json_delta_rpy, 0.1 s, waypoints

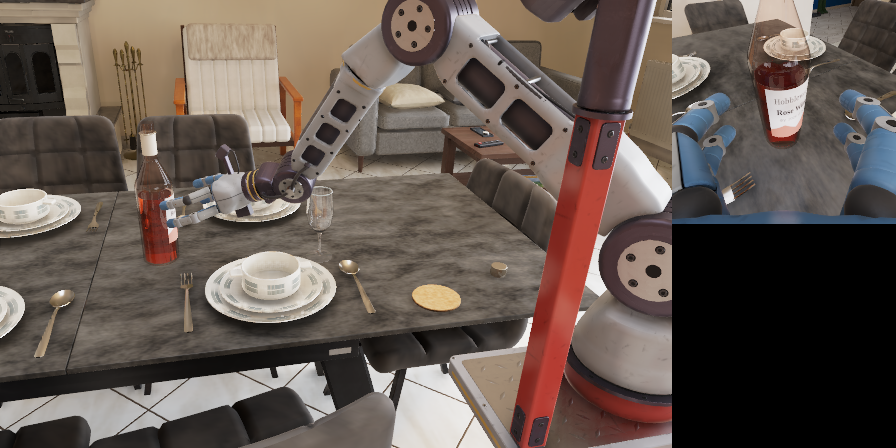R 880 587 900, 47 81 -35, 87 -50 1, 105, tips 18 -60 147, 18 61 147, -18 61 147, -18 -61 147. Base. Camera -209 543 1346, 88 -22 -42, -23 -97 3

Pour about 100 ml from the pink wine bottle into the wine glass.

{"arm": {"position": {"x": 19.6, "y": 39.4, "z": -17.4}, "rotation": {"roll": 0.0, "pitch": 0.4, "yaw": 0.2}, "grip": 0.69, "thumb": {"thumb_x": 0.0, "thumb_y": 9.3, "thumb_z": 1.0}, "index": {"index_x": 0.0, "index_y": -17.0, "index_z": 1.0}, "middle": {"middle_x": 0.0, "middle_y": -17.0, "middle_z": 1.0}, "ring": {"ring_x": 0.0, "ring_y": 17.0, "ring_z": 1.0}}, "base": {"forward": 0.0, "left": -0.6, "turn_left": 0.0}}
